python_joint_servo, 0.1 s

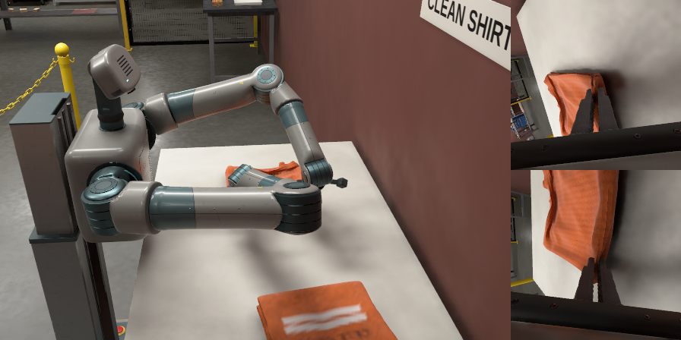R joints 97 18 -109 131 -125 35 131, 394 145 850, 0 70 -72, 0 -72 -70, 8. L joints 107 5 -126 90 -81 100 76, 602 158 849, 0 69 -72, 0 -72 -69, 8. Torso joints 585. Base. Camera 331 -1250 1733, 7 87 -48, 100 -8 -1
right.servo_j([1.691, 0.314, -1.905, 2.291, -2.188, 0.605, 2.292])
right.gripper.move(0.008)
left.servo_j([1.874, 0.084, -2.195, 1.573, -1.418, 1.743, 1.332])
left.gripper.move(0.008)
torso.move(0.585)
base.move(0.000, 0.000, 0.000)

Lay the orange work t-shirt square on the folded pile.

right.servo_j([1.827, 0.258, -1.907, 2.277, -2.023, 0.605, 2.277])
right.gripper.move(0.005)
left.servo_j([1.926, 0.149, -2.152, 1.618, -1.392, 1.722, 1.302])
left.gripper.move(0.004)
